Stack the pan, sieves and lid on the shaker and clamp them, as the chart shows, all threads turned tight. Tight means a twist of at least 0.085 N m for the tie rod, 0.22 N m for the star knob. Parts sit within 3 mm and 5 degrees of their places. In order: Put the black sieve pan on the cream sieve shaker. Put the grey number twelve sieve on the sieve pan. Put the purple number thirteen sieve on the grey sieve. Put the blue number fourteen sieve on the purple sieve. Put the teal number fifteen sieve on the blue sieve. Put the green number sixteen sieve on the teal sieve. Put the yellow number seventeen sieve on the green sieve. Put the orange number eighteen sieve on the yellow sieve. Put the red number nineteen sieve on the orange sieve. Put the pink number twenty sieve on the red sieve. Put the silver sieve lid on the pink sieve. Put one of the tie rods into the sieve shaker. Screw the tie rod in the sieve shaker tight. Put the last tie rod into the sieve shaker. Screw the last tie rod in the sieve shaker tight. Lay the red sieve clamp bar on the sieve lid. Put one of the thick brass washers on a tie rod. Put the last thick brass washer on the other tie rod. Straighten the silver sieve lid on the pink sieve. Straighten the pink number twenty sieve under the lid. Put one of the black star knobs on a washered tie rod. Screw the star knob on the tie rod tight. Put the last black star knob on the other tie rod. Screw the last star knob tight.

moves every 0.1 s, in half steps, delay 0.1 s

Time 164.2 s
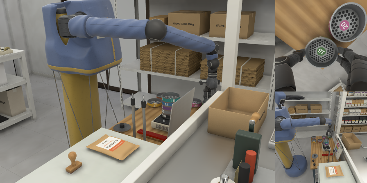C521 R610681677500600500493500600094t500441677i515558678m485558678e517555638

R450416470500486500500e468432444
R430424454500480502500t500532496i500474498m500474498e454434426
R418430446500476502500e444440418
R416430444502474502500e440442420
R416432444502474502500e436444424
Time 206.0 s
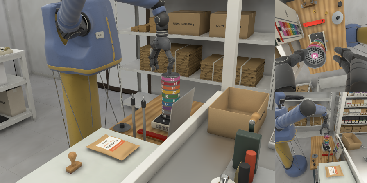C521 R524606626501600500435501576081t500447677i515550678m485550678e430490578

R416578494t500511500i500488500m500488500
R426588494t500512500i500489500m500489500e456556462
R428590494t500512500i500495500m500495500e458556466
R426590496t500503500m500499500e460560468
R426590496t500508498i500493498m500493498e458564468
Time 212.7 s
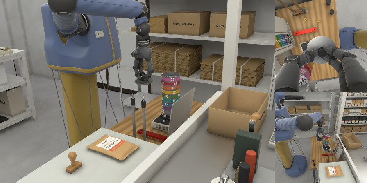C521 R503615626500600500435500576014t500480675i515519678m485515677e416509565

R582432522e558424546
R598458524e572404566
R606478524e582406576
R608488526e584446564
R604492524e584486546
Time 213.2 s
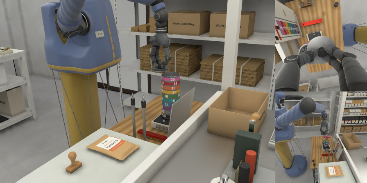C521 R528602632499600500435499576014t500480675i515519678m485515677e434486581

R598496522e578504538
R576496516
R550498514
R524496510
hold
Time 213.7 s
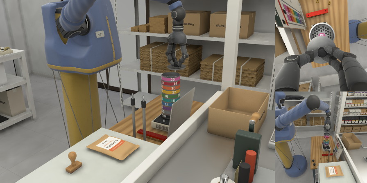C521 R549601636499600500435499576014t500480675i515519678m485515677e453484592

hold
hold
R488502492i500475489m500482492
R476506482
R460512472500498500500
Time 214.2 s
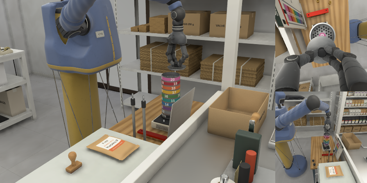C521 R548602634500600500435500576014t500480675i515519678m485515677e453484591

R452516466
R464520474e472512476
R482522488
R494522500
R498522504t500520491i500481492m500487494
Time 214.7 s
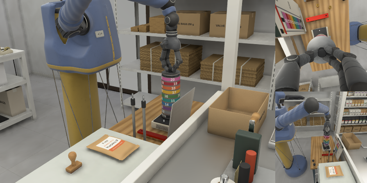C521 R539608628500600500435500576014t500480675i515519678m485515677e445487585

R500512504t500507498i500493498m500495499
R498502502t500499500i500501500m500501500
Rt500498500i500502500m500502500
Rt500498499i500503500m500504500
Rt500497500i500504500m500505500
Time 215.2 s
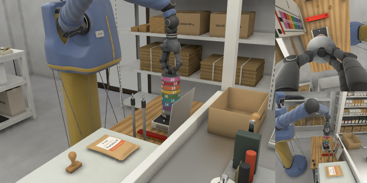C521 R539610628500600500435500576018t500478676i515521678m485516677e446489584

Rt500493501i500507501m500511501
Rt500492501i500508501m500511501
Rt500491501i500508501m500507501
Rt500493501i500506501m500505501
Rt500495501i500505501
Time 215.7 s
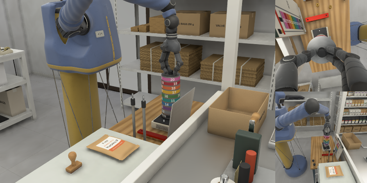C521 R539610628500600500435500576035t500470676i515527678m485526677e446489584

Rt500499500i500501500m500501500
Rt500507499i500494499m500495499
Rt500514496i500489497m500490497
Rt500520494i500485496m500486496
R500496504t500514495
R498476504t500504499i500497499m500498500
